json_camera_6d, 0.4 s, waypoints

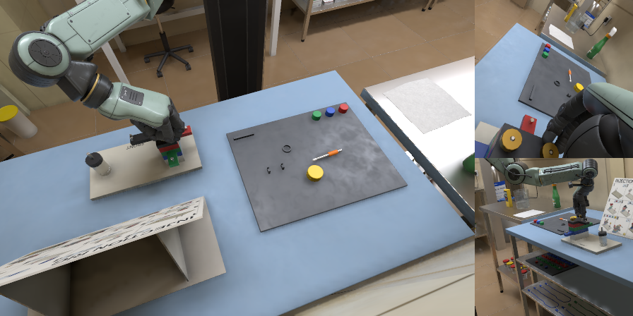R -179 -58 595, 4 53 85, 100 -7 -1, 20, tips 19 36 149, 31 75 150, 8 74 150, -13 48 79. Base. Camera 600, -4 -53 -85
{"arm": {"position": [-0.179, -0.058, 0.595], "rotation": [-0.057, -0.846, 0.530, 0.997, -0.071, -0.005], "gripper": 0.020, "thumb": [0.019, 0.036, 0.149], "index": [0.031, 0.075, 0.150], "middle": [0.008, 0.074, 0.150], "ring": [-0.013, 0.048, 0.079]}, "base": [0.000, 0.000, 0.000]}

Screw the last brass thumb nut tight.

{"arm": {"position": [-0.180, -0.057, 0.596], "rotation": [-0.001, -0.849, 0.529, 0.999, -0.023, -0.036], "gripper": 0.002, "thumb": [0.021, 0.051, 0.145], "index": [0.030, 0.067, 0.148], "middle": [0.008, 0.068, 0.148], "ring": [-0.013, 0.048, 0.074]}, "base": [0.000, 0.000, 0.000]}
